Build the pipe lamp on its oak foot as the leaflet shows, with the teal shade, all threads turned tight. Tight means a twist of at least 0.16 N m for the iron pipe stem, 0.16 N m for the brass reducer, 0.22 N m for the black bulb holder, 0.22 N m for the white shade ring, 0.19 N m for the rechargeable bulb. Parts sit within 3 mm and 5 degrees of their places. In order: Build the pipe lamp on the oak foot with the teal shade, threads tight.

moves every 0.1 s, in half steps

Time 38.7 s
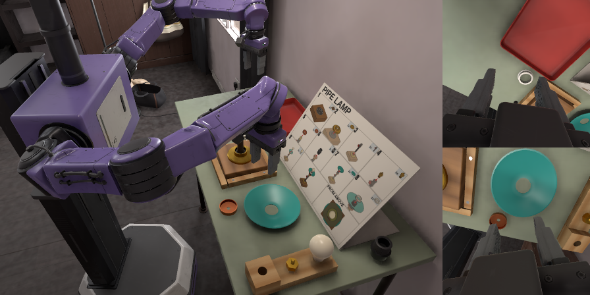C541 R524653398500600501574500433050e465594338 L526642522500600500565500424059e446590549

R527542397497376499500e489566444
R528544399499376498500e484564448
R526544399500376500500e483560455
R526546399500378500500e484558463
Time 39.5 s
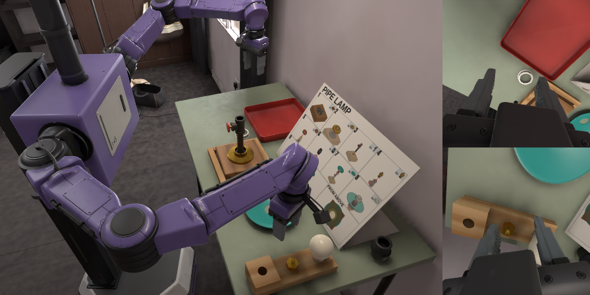C541 R534670359500600501562500578050e459617322 L526642522500600500565500424059e446590549

R518540431499414498500e489532490
R514532451499442498500e493522494
R509520475499470498500e497516499
hold
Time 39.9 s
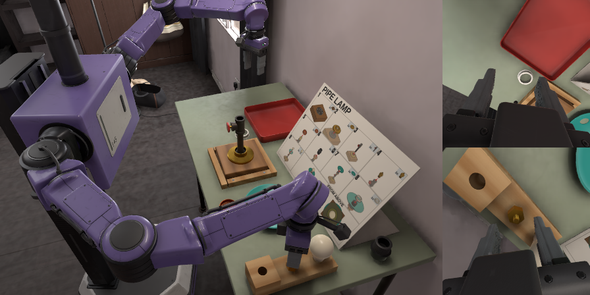C541 R537677348500600500523500597050e458622321 L526642522500600500565500424059e446590549

R500500500
hold
hold
R500524500
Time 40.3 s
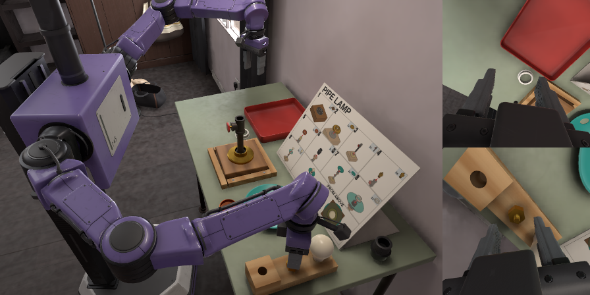C541 R537677348501600500522500598050e458622321 L526642522500600500565500424059e446590549

R499546503
R499562503
R500554500500502500500
R500536500
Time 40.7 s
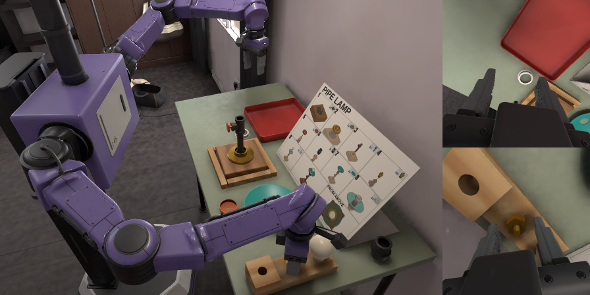C541 R537687348500600500523500597050e458625322 L526642522500600500565500424059e446590549

R500514500
hold
hold
R500500500500500500460
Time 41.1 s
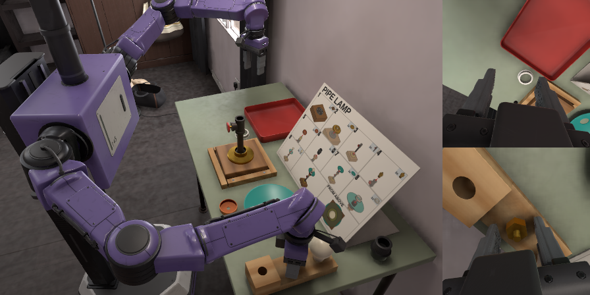C541 R537688348500600500523500597050e458626322 L526642522500600500565500424059e446590549

R500500500500500500460
R500500500500500500460
hold
R500498500
R500484500
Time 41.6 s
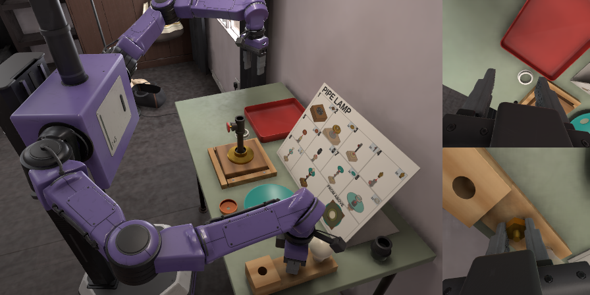C541 R537688348500600500523500597026e458626322 L526642522500600500565500424059e446590549

R500468500
R498452501e498484494
R497442503500498500500e501486497
R493424520500488500500
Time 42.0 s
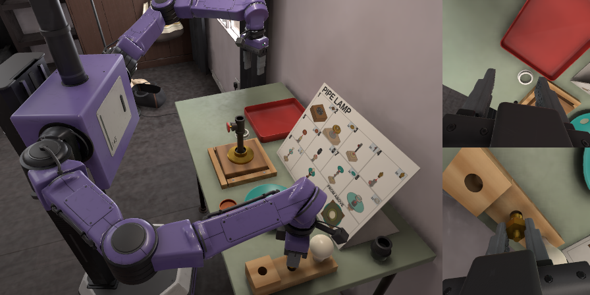C541 R537679349501600500522500598026e458623321 L526642522500600500565500424059e446590549

R490408542500474500500
R479406572498456501500
R471410595499442503500
R466420613501434502500e523474527
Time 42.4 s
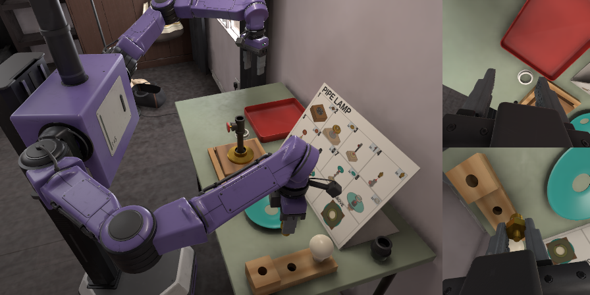C541 R533662363500600500492501600026e459616322 L526642522500600500565500424059e446590549

R465428622501430502500e527476536
R465436626501430502500e530478544
R463440627500430500500e533476551
R462444629500430500500e534478559
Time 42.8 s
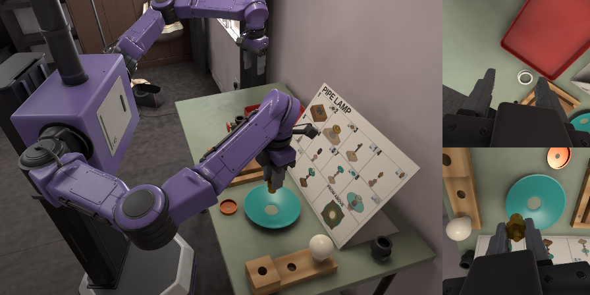C541 R526650387500600500448500586026e465612330 L526642522500600500565500424059e446590549

R460450630500432500500e532476565
R461452632501432502500e532478574
R461456632501432502500e531482582
R461460632500432500500e527484588
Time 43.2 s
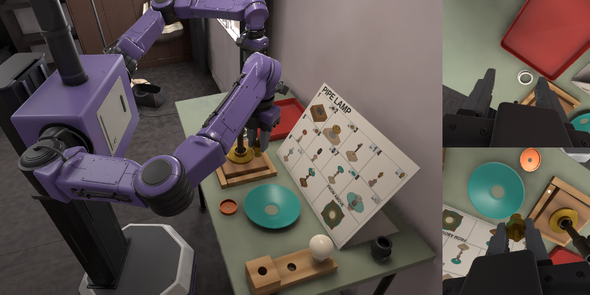C541 R519641412500600500416500554026e471607344 L526642522500600500565500424059e446590549

R461462632500432500500e525490598
R461468632502432499500e517490601
R462476629502434499500e512496604
R469488609502446499500e506502589
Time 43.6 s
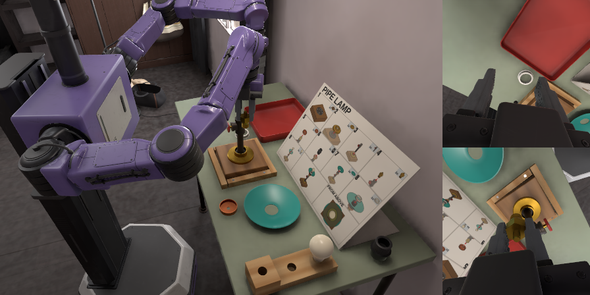C541 R512635437500600500401500512026e475605364 L526642522500600500565500424059e446590549

R475496583500460500500e501506574
R485502546
R494502518502492499500
hold
